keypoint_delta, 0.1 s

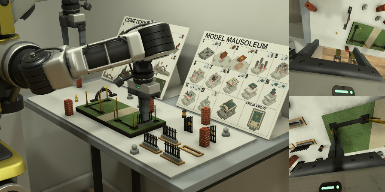R -17 562 1394, 0 100 0, -63 0 78, 2. L -274 387 1692, 0 100 0, 63 0 -78, 110. Base. Camera 618, -1 33 94, 100 3 0

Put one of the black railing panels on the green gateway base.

R500500500497500503503500496 L500500500 B500500500
